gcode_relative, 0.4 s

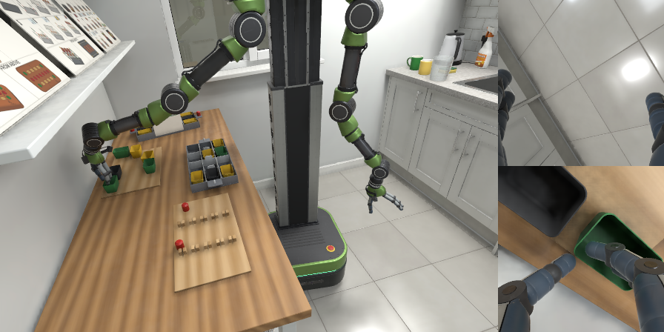R 137 -920 915, 0 0 -100, 59 80 0, 22, tips 0 -14 145, 12 13 147, -12 37 147. L 196 383 551, 29 41 -87, -50 -71 -50, 126, tips 0 75 145, 12 -74 147, -12 -74 147. Base. Camera 1204 -315 1539, -85 3 -53, 10 99 -10

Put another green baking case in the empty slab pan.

T1 G91 G1 X-0.5 Y0.6 Z0.7 A0.0 B0.0 C0.0 S19.2
T1 M100 (thumb) 0.0 1.6 1.0
T1 M100 (index) 0.0 -3.4 -0.2
